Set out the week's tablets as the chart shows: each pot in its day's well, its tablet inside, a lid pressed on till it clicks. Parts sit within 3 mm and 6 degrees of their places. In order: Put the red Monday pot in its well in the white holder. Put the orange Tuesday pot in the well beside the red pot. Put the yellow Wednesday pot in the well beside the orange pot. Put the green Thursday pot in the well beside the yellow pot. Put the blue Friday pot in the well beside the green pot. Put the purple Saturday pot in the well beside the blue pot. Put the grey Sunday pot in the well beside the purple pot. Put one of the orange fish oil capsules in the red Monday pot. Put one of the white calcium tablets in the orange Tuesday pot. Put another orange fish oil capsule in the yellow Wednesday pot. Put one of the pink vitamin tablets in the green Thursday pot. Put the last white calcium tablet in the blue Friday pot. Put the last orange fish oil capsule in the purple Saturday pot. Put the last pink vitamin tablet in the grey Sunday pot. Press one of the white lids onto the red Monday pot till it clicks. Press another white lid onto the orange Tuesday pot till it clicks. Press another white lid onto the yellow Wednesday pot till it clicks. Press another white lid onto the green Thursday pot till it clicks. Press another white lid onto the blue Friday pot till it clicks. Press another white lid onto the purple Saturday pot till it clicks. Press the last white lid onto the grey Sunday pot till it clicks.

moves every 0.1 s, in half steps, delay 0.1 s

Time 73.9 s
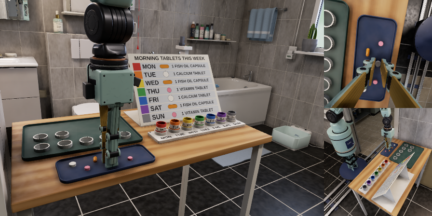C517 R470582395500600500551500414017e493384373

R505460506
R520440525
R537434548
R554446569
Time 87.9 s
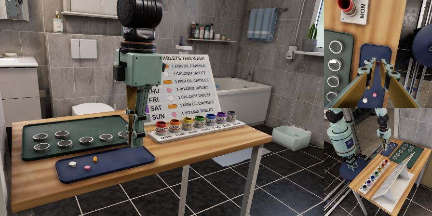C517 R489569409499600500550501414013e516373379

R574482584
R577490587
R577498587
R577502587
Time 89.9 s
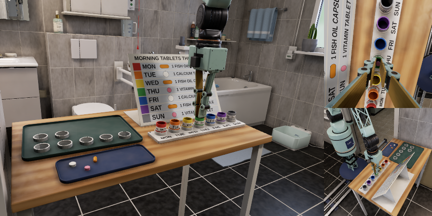C517 R542570470500600500550500414013e555385409

hold
hold
hold
hold
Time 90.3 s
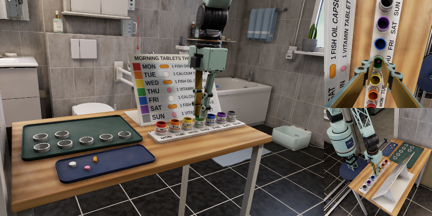C517 R542570470500600500550500414024e555385409

hold
hold
hold
R491488492
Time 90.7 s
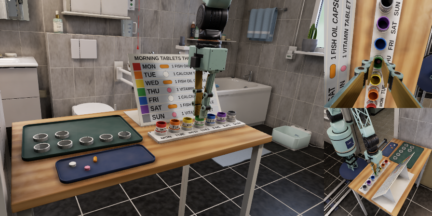C517 R542570470500600500550500414024e555385409

R478476482500500500507
R453472461
R431482445
R418492432
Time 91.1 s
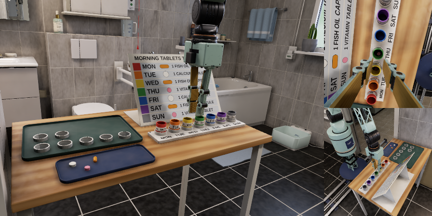C517 R533566462500600501550501414031e549380403

R414494431
R414496431
R416500429
R416500429
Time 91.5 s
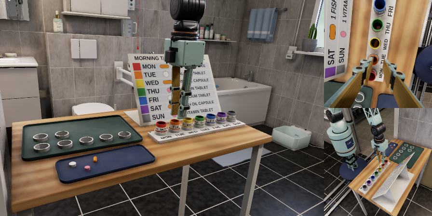C517 R515565447501600501550501414031e536376395

R416500429
R414500431
R416500429
R414500431
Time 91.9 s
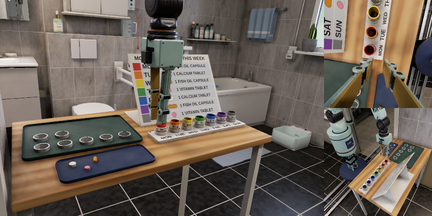C517 R497565433501600501550501414031e523375386

R414500431
R413502429
R413502429
R414500431
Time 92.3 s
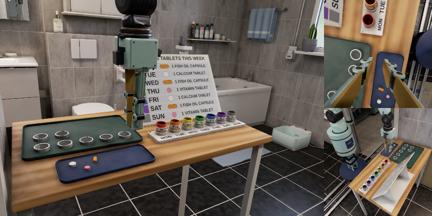C517 R479565418501600501550501414031e510374376

R414500431
R416504429
R414510431
R416518432
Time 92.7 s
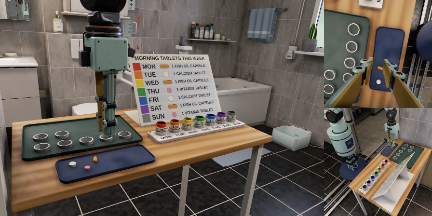C517 R461566403501600501550501414031e498375366

R421526436
R437538448
R455544464
R478542482
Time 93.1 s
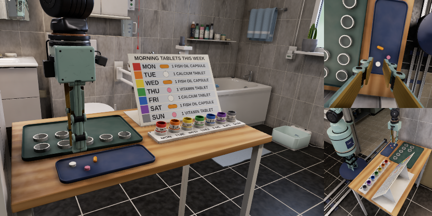C517 R447573392501600501550500414031e486381361

R492530494
R499516498
hold
hold
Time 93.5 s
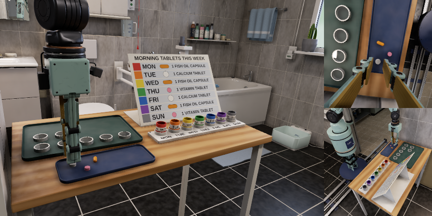C517 R446577391500600500550500414031e484384363

hold
R501510502
R500518500
R500524500
